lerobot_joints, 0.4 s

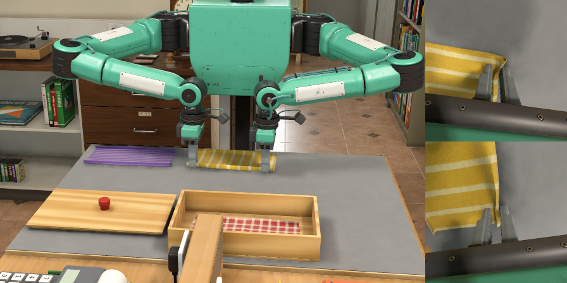R joints 88 34 -101 118 -97 80 -4, 471 -100 28, 0 -1 -100, 100 -2 0, 13. L joints 86 35 -99 116 82 -82 -10, 481 105 28, 0 0 -100, 100 -4 0, 12. Torso joints 538. Base. Camera 2014 151 711, -92 -12 -37, -12 99 0
{"right_j1.pos": 88.4, "right_j2.pos": 34.2, "right_j3.pos": -101.3, "right_j4.pos": 117.7, "right_j5.pos": -97.4, "right_j6.pos": 80.1, "right_j7.pos": -4.3, "right_grip.pos": 12, "left_j1.pos": 86.3, "left_j2.pos": 35.2, "left_j3.pos": -98.7, "left_j4.pos": 116.4, "left_j5.pos": 82.2, "left_j6.pos": -81.7, "left_j7.pos": -10.1, "left_grip.pos": 11, "t1.pos": 538.2, "forward.pos": 0.0, "left.pos": 0.0, "turn_left.pos": 0.0}

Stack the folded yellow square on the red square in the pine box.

{"right_j1.pos": 88.2, "right_j2.pos": 34.5, "right_j3.pos": -101.4, "right_j4.pos": 119.2, "right_j5.pos": -97.5, "right_j6.pos": 80.2, "right_j7.pos": -2.5, "right_grip.pos": 6, "left_j1.pos": 85.9, "left_j2.pos": 35.7, "left_j3.pos": -98.9, "left_j4.pos": 117.9, "left_j5.pos": 81.9, "left_j6.pos": -81.6, "left_j7.pos": -9.0, "left_grip.pos": 6, "t1.pos": 537.2, "forward.pos": 0.1, "left.pos": 0.0, "turn_left.pos": 0.0}
